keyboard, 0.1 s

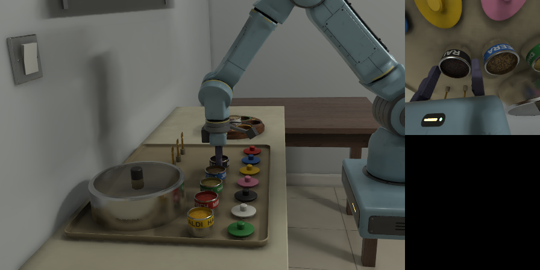R 24 409 1044, -1 100 0, -7 0 -100, 63. Base. Camera 457, -2 30 95, 100 5 0

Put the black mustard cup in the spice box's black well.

> f2
